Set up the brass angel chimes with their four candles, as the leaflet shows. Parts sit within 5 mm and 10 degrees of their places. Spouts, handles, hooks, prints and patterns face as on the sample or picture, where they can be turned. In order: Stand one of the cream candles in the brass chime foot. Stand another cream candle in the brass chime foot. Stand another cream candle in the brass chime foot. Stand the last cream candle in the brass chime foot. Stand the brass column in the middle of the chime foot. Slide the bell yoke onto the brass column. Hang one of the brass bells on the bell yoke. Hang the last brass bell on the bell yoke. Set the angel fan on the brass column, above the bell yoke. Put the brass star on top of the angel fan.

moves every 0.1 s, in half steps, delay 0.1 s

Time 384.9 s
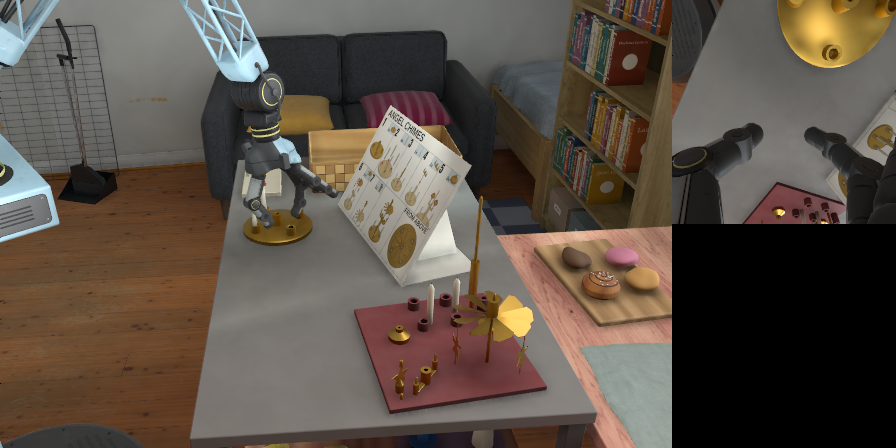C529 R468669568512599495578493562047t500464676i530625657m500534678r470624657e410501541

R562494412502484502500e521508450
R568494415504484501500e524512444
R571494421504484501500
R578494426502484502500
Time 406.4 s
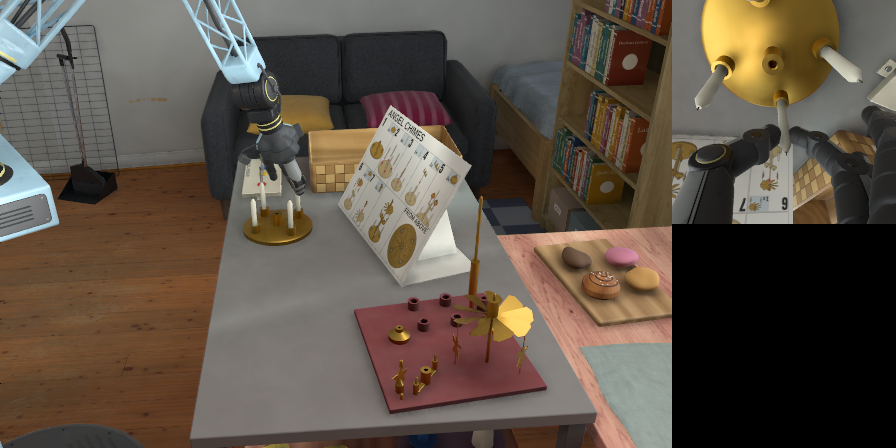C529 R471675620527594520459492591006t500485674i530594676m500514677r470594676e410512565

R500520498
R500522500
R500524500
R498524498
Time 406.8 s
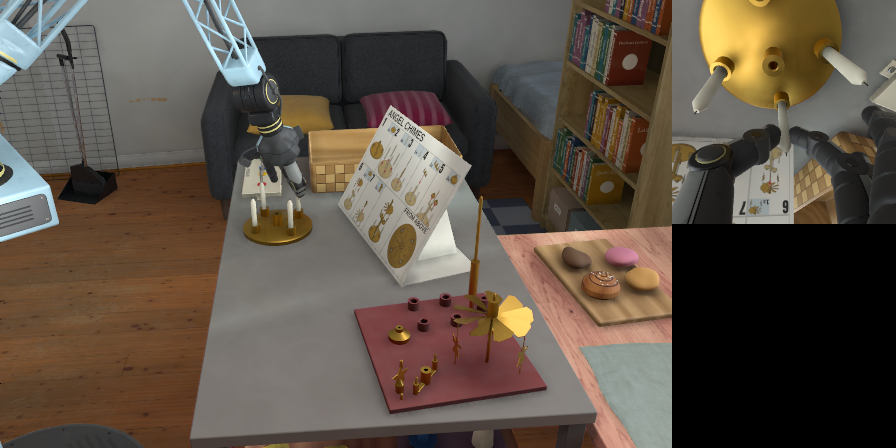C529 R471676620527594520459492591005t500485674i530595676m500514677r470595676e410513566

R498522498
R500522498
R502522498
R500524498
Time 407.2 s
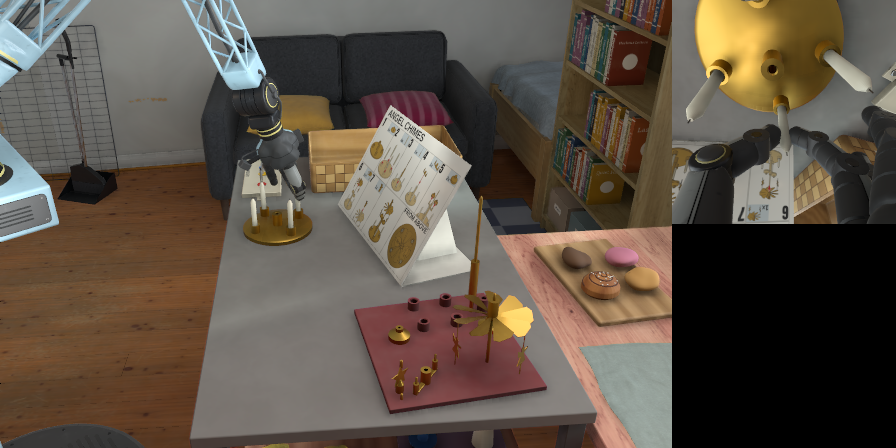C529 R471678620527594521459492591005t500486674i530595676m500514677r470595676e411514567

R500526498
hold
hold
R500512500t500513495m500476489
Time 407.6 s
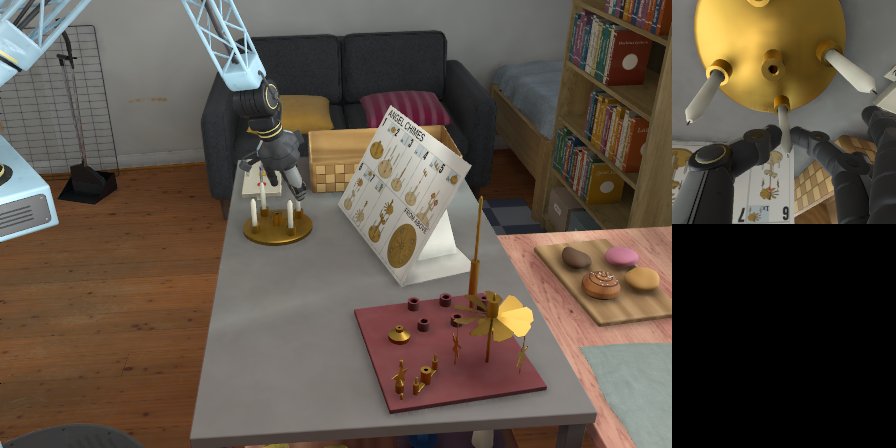C529 R471679620528594521459492591005t500487673i530595676m500515677r470595676e411514568

R500504500t500504498m500491497
R500502500t500499500m500499500
Rm500499500
Rm500500499
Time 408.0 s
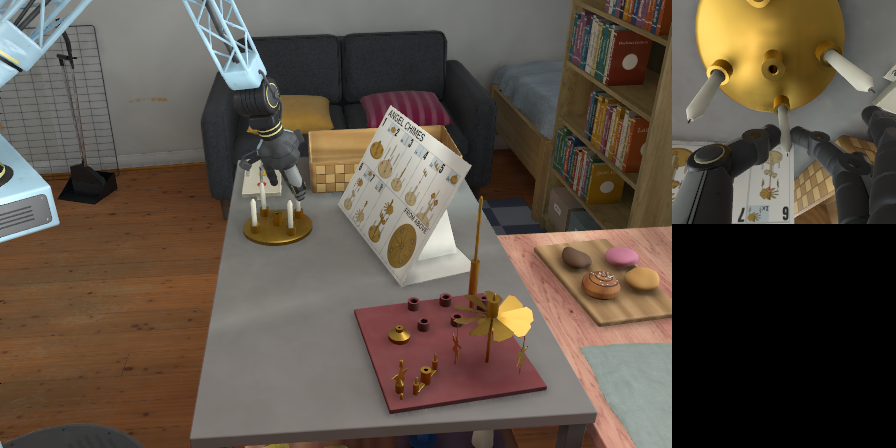C529 R471678620527594520459492591008t500485674i530595676m500516678r470595676e411514567

Rt500500499m500500499
R500500500t500498500m500502500
R500496500t500492500i500510495m500507500r500510495
R500482500t500485502i500519489m500512501r500517491
R496468501i500520488m500510501r500517490
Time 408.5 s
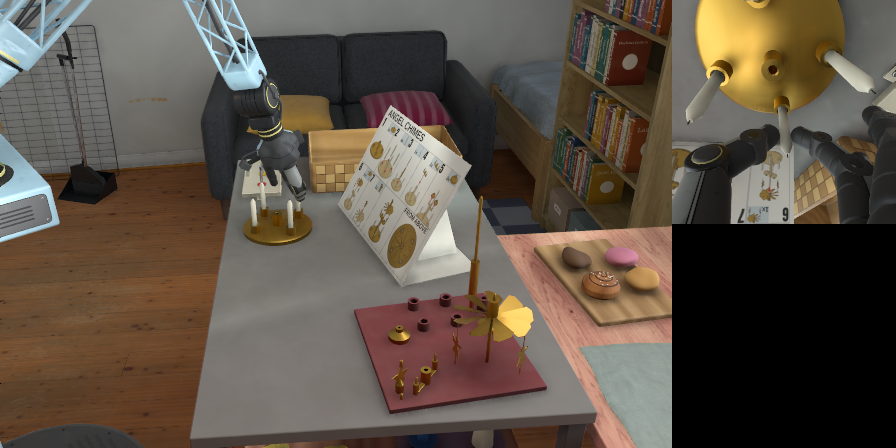C529 R471679620527594520459492591014t500482674i530597675m500519677r470597675e411514567

R467458507499500504500t500492501i500518488m500505500r500516490
R435456514497500508500t500497501i500511492r500513491
R418462518495500509500i500507494r500510492
R414474519495500507500i500504496
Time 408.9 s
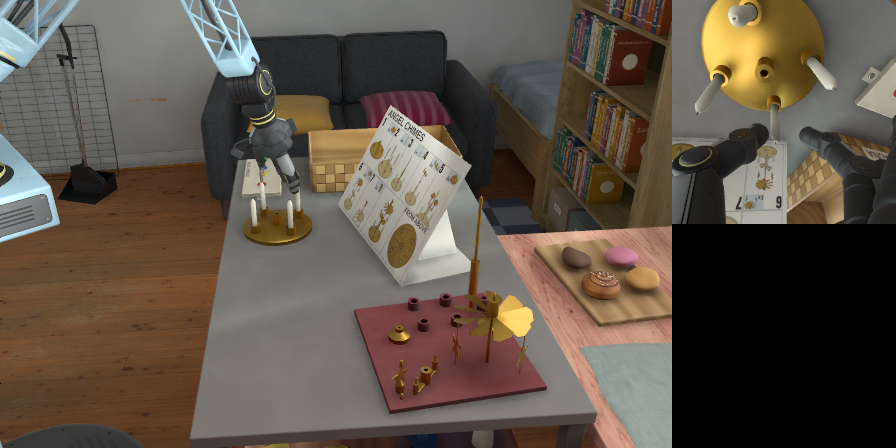C529 R464671621524595519459492591035t500470675i530620661m500528678r470619662e407507563

R430484516495500507500
R453490511r500503497
R480496503
R492500501i500501500r500504496
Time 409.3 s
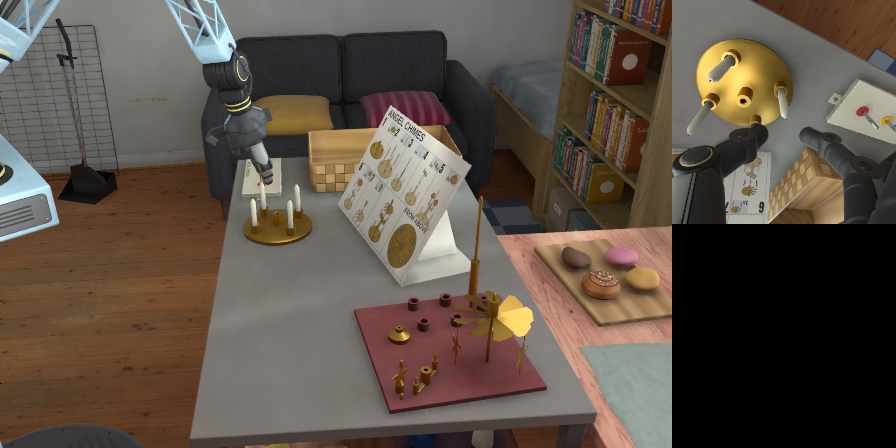C529 R450666625521596516460493591035t500470676i530624657m500528678r470622660e399502565

hold
hold
R500512500t500502500m500499501r500503497
R500526500t500505500m500496501
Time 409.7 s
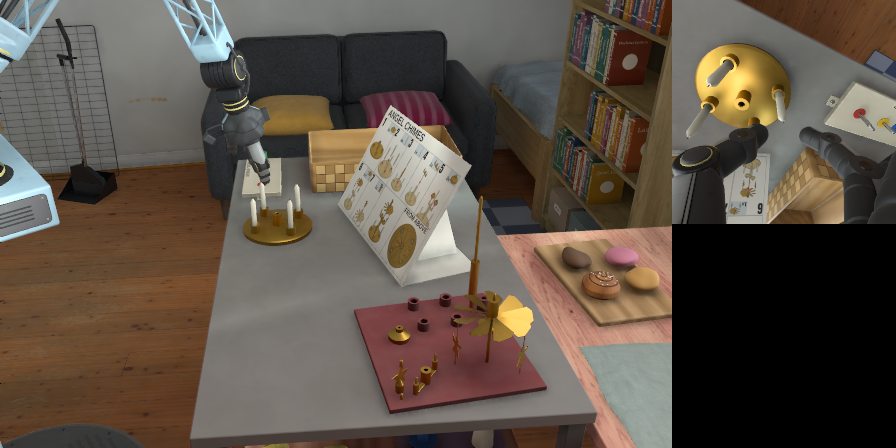C529 R449666625520597516460493591035t500470676i530625657m500528678r470622660e398502565

R500540500m500496500
R500544498t500503499m500496499r500503497
R500540498t500508498i500497503m500488496r500501499
R500530500500500500500t500501500i500499500m500498500r500504496
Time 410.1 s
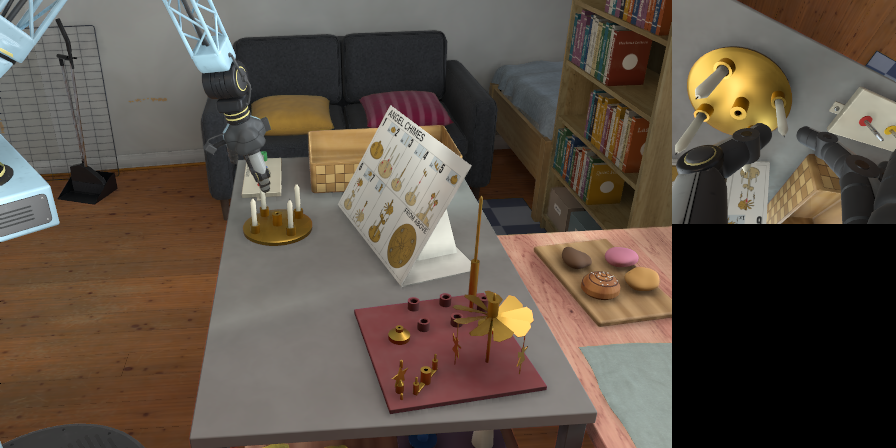C529 R449674625520597516460493591028t500474676i530625657m500525678r470621660e400506570

R500516498t500505499i500498502m500494498r500502498
Rt500498501i500502498m500504502r500505496
R500500500
Rt500497501
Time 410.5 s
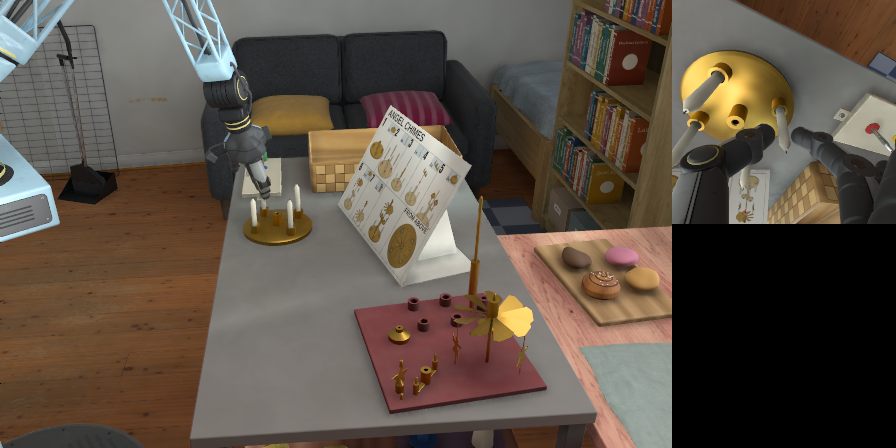C529 R449678625520597516460493591018t500478675i530624658m500519676r470620662e401509573

Ri500503497r500504496
Rm500501500r500503497
Rt500503500i500503497m500497500r500502498
Rt500505500m500495500
Rm500495500
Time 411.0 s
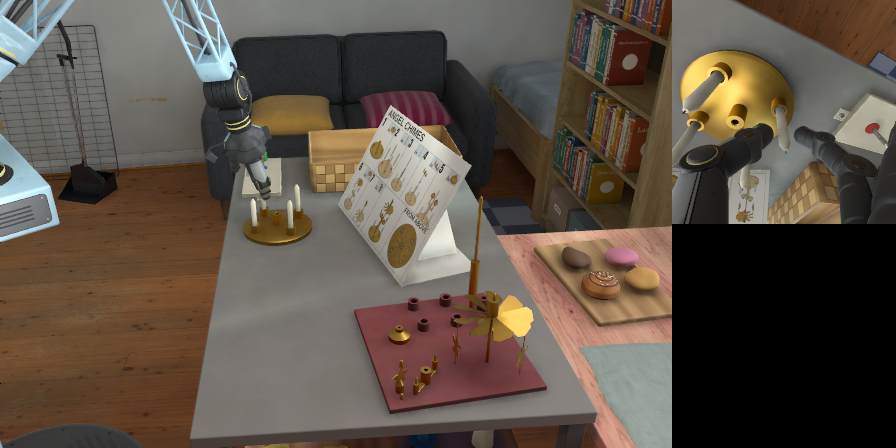C529 R449678625520597516460493591021t500476676i530622660m500521678r470622660e401509573

Rt500505500m500495500
Rt500505500m500495500
Rt500501500m500499500
Rt500505498i500502498m500492497r500501499
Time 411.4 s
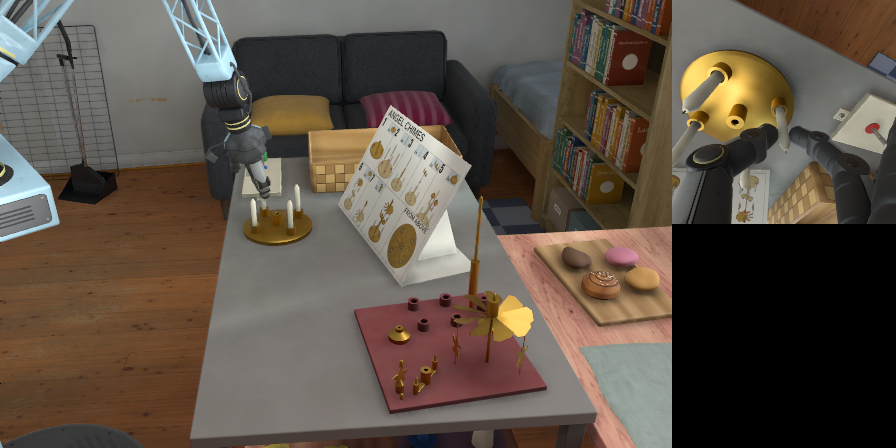C529 R449678625520597516460493591011t500482676i530621660m500515678r470622660e401509573

Rt500509496i500498501m500485493r500498502
Rt500512495i500495504m500481491r500494505
Rt500512495i500494505m500482492r500492506
Rt500513494i500495503m500481491r500492506
Ri500496503m500480491r500493505
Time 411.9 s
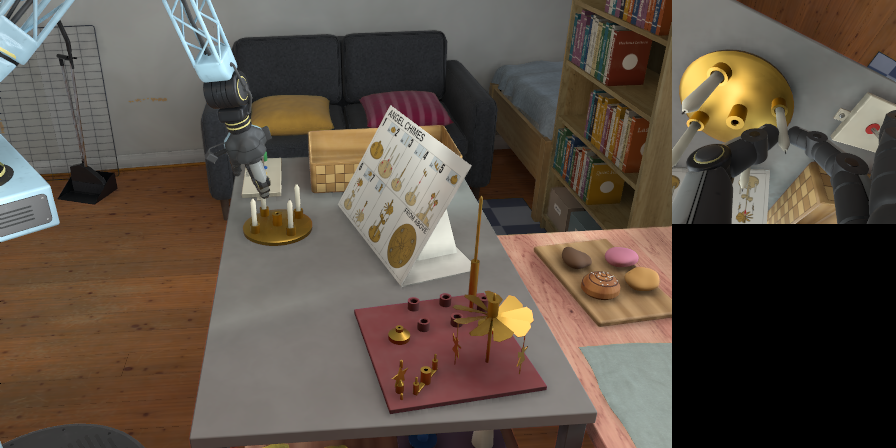C529 R449678625520597516460493591007t500483675i530613667m500513677r470616665e401509573

Rt500514494i500496502r500493505
Ri500495503m500479490
hold
Ri500494503r500500499
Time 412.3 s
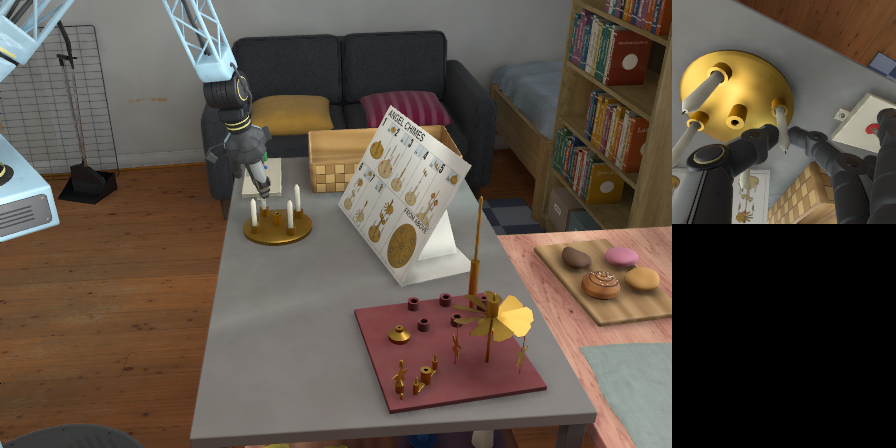C529 R449678625520597516460493591007t500483675i530607670m500513677r470608671e401509573

hold
R500496500i500495503r500499500
Ri500495503r500494504
Rr500492504
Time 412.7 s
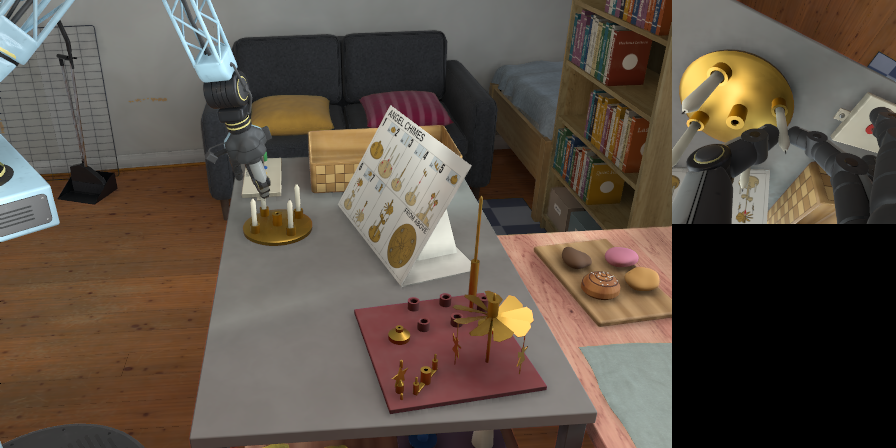C529 R449678625520597516460493591007t500483675i530601673m500513677r470606671e401509573

Ri500498501r500495503
hold
Rr500497501
R500496498502500502500r500499500
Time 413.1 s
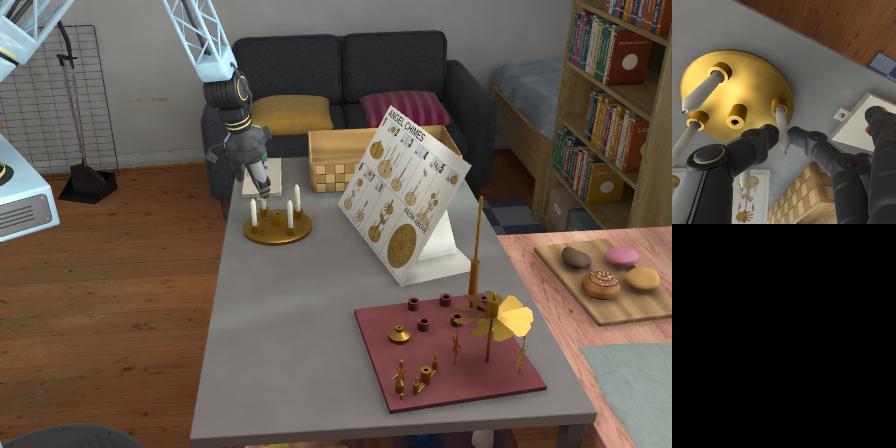C529 R449678625520597516460493591007t500483675i530598676m500513677r470599675e401509573

R499494496504500501500r500499500
R501492494507500503500r500497501
R501492496507500503500
hold
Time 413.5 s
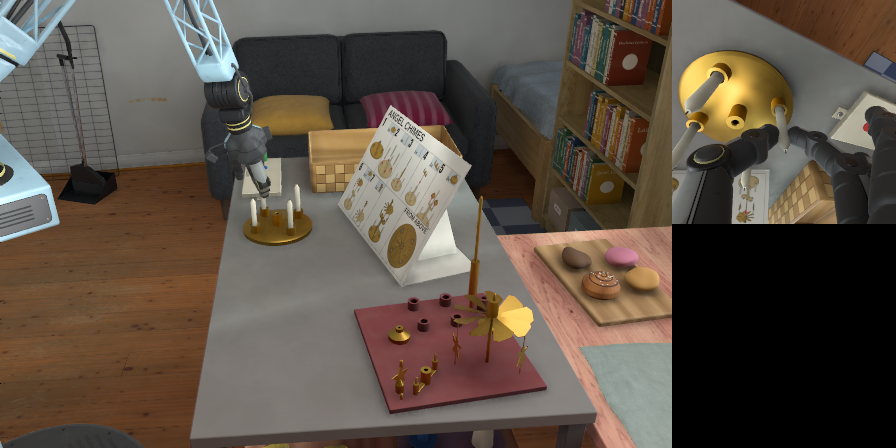C529 R449677624519596519460489591007t500483675i530598675m500513677r470596676e403509570

hold
R498494500
hold
Rt500517493m500476488
